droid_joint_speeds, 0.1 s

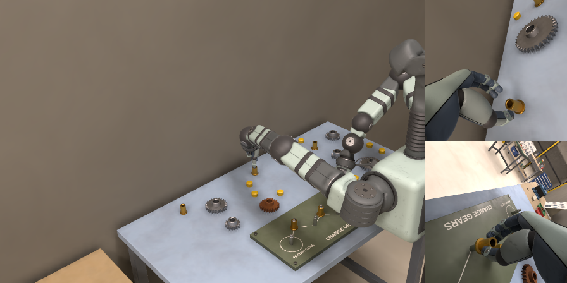R joints 118 27 58 133 23 -6 -90, 298 8 74, 3 2 -100, -24 97 1, 13, tips 13 25 104, 20 50 105, 5 50 105, -8 36 47. L joints 101 1 38 42 13 -32 -56, 691 29 56, 0 -1 -100, -71 70 -1, 35, tips 12 -16 105, 20 -63 106, 5 -63 105, -8 -34 55. Torso joints 727. Base. Camera -586 1197 1209, 68 -52 -52, -63 -77 -6

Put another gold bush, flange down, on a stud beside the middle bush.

[-0.18, -0.05, -0.12, -0.05, -0.07, 0.15, -0.17, 1.00, 0.000, 0.000, 0.000, 0.000, 0.000, 0.000, 0.000, 0.000, 0.000, 0.000, 0.000, 0.000, 0.00, 0.00, 0.00, 0.00, 0.00, 0.00, 0.00, 0.57, 0.000, 0.000, 0.000, 0.000, 0.000, 0.000, 0.000, 0.000, 0.000, 0.000, 0.000, 0.000, 0.000, 0.000, 0.000, 0.00]
